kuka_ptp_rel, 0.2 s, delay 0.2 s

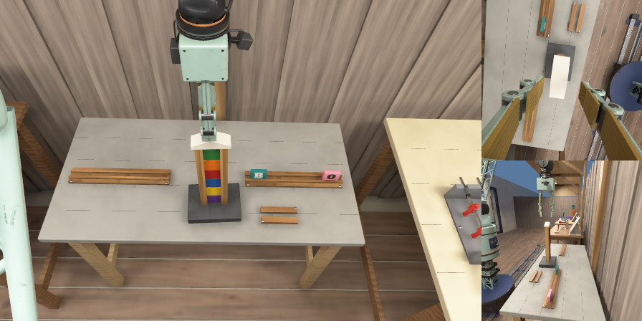R joints 12 28 100 0 53 -105, 751 -160 429, -1 0 -100, -100 -4 1, 66. Torso joints 155. Base. Camera 232 -202 1017, 57 -4 -82, -2 -100 4

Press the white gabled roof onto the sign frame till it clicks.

PTP_REL {A1 -0.03, A2 1.08, A3 0.93, A4 -0.06, A5 -2.11, A6 0.05}
